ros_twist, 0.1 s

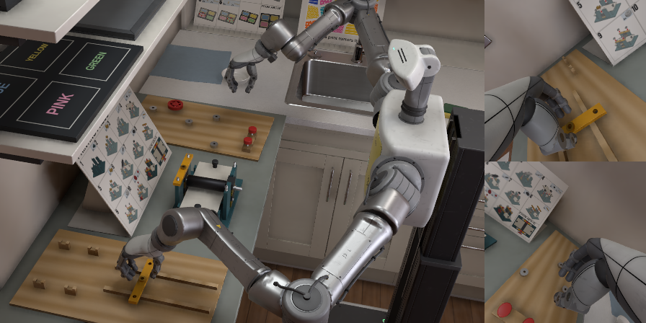R 570 -299 212, 0 0 -100, 100 0 0, 28, tips 15 29 134, 24 72 136, 7 72 135, -11 73 131. L 673 422 58, -1 0 -100, -100 2 1, 36, tips 14 -25 134, 25 -76 135, 7 -77 135, -12 -77 131. Base. Camera 282 1447 1235, 12 -79 -60, -98 -19 6

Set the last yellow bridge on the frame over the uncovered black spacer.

right_twist: {linear: {x: 0.000, y: 0.000, z: 0.000}, angular: {x: 0.00, y: 0.00, z: 0.00}}
right_gripper: {position: 0.028}
right_thumb: {thumb_x: 0.000, thumb_y: 0.000, thumb_z: 0.000}
right_index: {index_x: 0.000, index_y: 0.000, index_z: 0.000}
right_middle: {middle_x: 0.000, middle_y: 0.000, middle_z: 0.000}
right_ring: {ring_x: 0.000, ring_y: 0.000, ring_z: 0.000}
left_twist: {linear: {x: 0.000, y: 0.002, z: -0.076}, angular: {x: 0.00, y: 0.00, z: 0.00}}
left_gripper: {position: 0.036}
left_thumb: {thumb_x: 0.000, thumb_y: 0.000, thumb_z: 0.000}
left_index: {index_x: 0.000, index_y: 0.000, index_z: 0.000}
left_middle: {middle_x: 0.000, middle_y: 0.000, middle_z: 0.000}
left_ring: {ring_x: 0.000, ring_y: 0.000, ring_z: 0.000}
cmd_vel: {linear: {x: 0.000, y: 0.000}, angular: {z: 0.00}}
